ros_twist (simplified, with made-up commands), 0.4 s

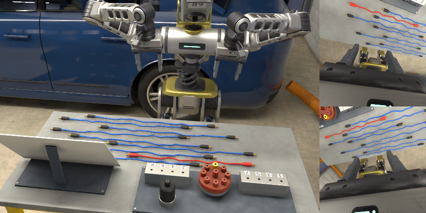R 384 -152 396, 0 7 -100, -4 -100 -7, 70. L 374 137 376, -3 -8 -100, 3 -100 8, 70. Base. Camera 1454 17 970, -81 -10 -57, -12 99 0

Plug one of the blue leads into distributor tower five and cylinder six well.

right_twist: {linear: {x: 0.106, y: -0.029, z: 0.002}, angular: {x: 0.72, y: -0.07, z: -0.43}}
right_gripper: {position: 0.024}
left_twist: {linear: {x: 0.000, y: -0.130, z: -0.032}, angular: {x: -0.73, y: 0.43, z: 0.45}}
left_gripper: {position: 0.027}
cmd_vel: {linear: {x: 0.000, y: 0.000}, angular: {z: 0.000}}
